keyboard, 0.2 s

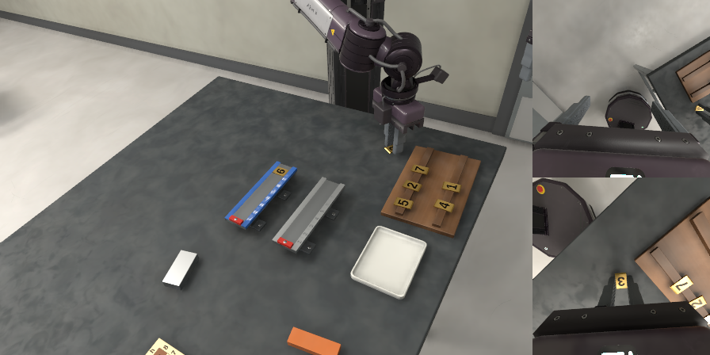R 197 591 704, 0 100 0, 37 0 -93, 19. L 494 455 726, 0 100 0, -96 0 -30, 110. Camera 603, -9 68 73, 99 14 0

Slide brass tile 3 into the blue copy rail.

R> r4 x5
